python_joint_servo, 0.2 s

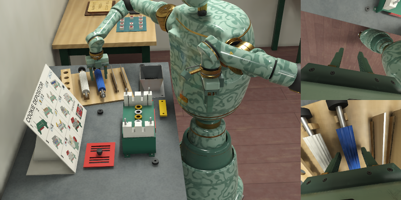R joints 76 90 -94 112 -122 79 111, 343 -477 46, 0 0 -100, -94 34 0, 59. L joints 169 78 -134 130 164 -129 65, 312 348 328, -1 1 -100, -52 -85 0, 42. Torso joints 326. Base. Camera 1082 1223 1125, -44 -71 -56, -84 54 -2
right.servo_j([1.328, 1.578, -1.639, 1.948, -2.131, 1.376, 1.929])
right.gripper.move(0.059)
left.servo_j([2.955, 1.360, -2.339, 2.269, 2.855, -2.257, 1.132])
left.gripper.move(0.042)
torso.move(0.326)
base.move(0.000, 0.000, 0.000)

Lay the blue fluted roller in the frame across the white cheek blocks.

right.servo_j([1.324, 1.576, -1.642, 1.948, -2.132, 1.368, 1.935])
